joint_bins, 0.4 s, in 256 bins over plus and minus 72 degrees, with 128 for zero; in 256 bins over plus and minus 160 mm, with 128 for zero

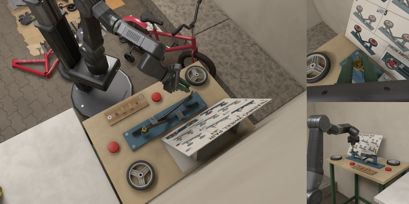R joints 17 24 63 33 48 137, 692 -156 180, 78 18 -60, 23 -97 1, 18. Torso joints 242. Camera 688 -628 964, -13 40 -91, 93 36 3

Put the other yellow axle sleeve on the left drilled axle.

126 131 124 126 128 132 35 128
